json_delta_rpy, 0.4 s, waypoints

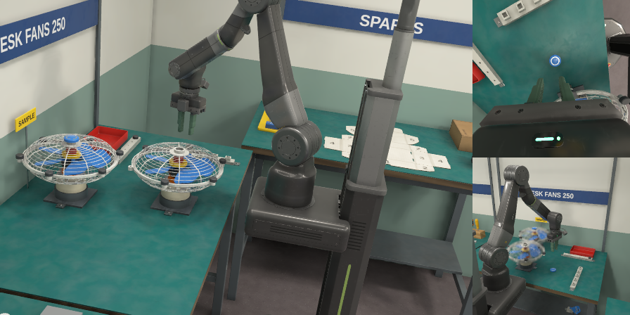R 437 -211 173, 0 1 -100, -95 30 0, 30. Base. Camera 60 1593 865, 10 -92 -39, -98 -15 12

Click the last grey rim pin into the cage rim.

{"arm": {"position": {"x": 93.0, "y": -84.3, "z": -33.5}, "rotation": {"roll": -0.1, "pitch": 0.0, "yaw": 25.1}}, "base": {"forward": 0.0, "left": 0.1, "turn_left": 0.0}}
